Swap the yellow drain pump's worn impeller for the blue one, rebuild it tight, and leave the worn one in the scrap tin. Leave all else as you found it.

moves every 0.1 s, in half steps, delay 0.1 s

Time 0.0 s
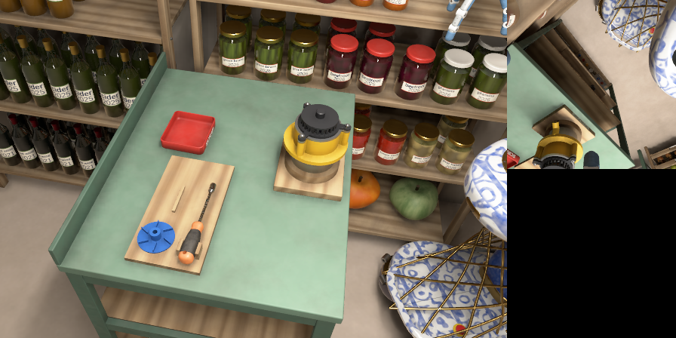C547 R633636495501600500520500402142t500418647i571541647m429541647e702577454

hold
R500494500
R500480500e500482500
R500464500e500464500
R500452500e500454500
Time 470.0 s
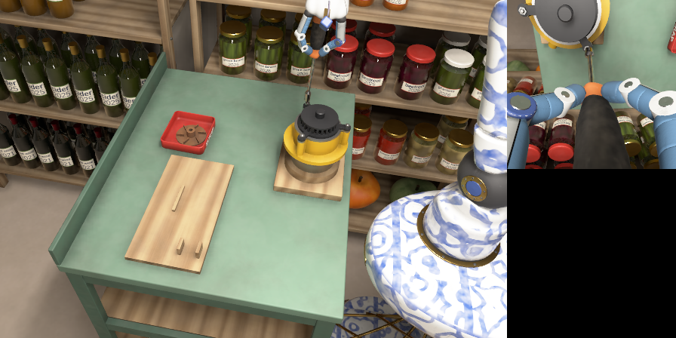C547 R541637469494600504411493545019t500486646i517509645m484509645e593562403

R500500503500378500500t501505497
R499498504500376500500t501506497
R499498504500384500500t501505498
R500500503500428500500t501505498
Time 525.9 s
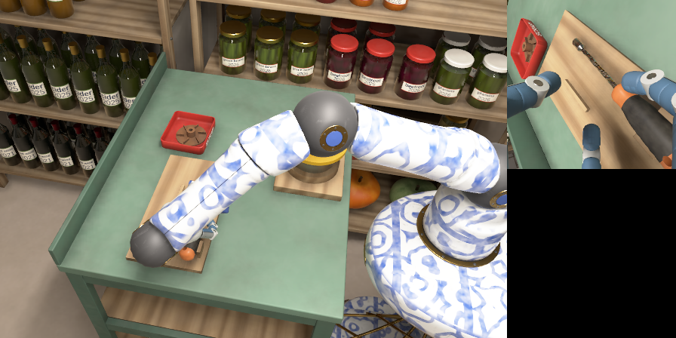C547 R475691401517563575486577438070t500457646i537521646m463521647e531605376

R532390498491506505500m493504500
R541394497488508506500e558414527
R551400495484510507500i501501500
R558404495482512509500
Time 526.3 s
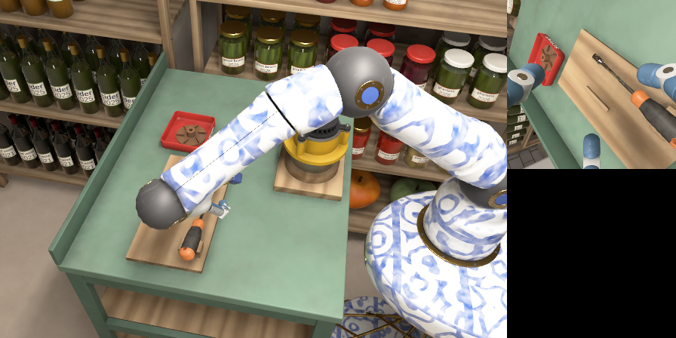C547 R483669400517570570479571433089t500447646i545526646m455527647e543586381

R561406495482514509500
R561408495481514508500
R562410494481514508500
R565412493478516508500
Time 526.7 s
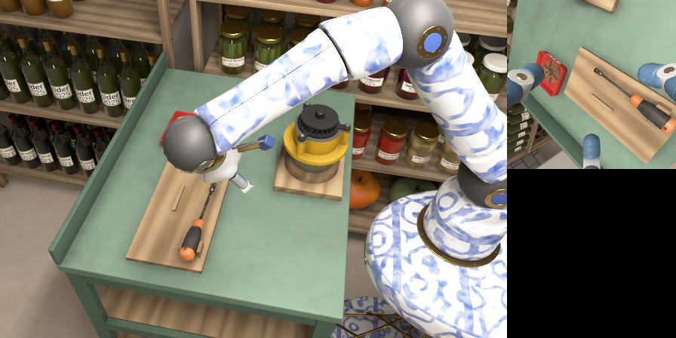C547 R495650398517580558468560426090t500447646i546526647m454527647e561571384

R569420494478516508500
R575430494477518507500
R582444492474520507500
R586458493472522506500
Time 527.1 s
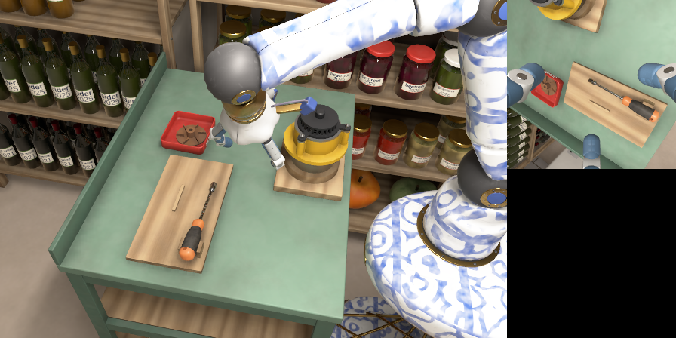C547 R510634396517589542456545422090t500447646i546526647m454527647e581561384

R589472492472524506500
R590482493472524506500
R590488493471524504500
R590490493469524503500
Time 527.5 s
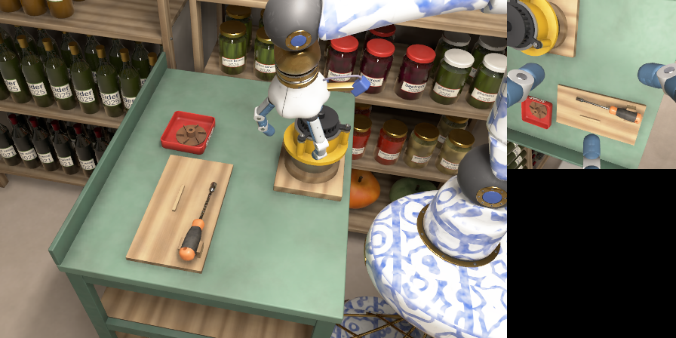C547 R529629394517596521441527424090t500447646i546526647m454527647e602558379

R582492492473522501500
R570494493477518500500
R549496496483514499500
R530496498488508498500
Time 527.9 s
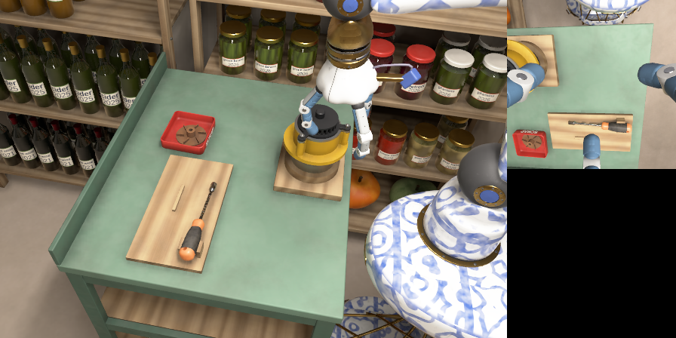C547 R545627392516599501430512430090t500447646i546526647m454527647e615558373

R514498499494504498500
hold
hold
hold
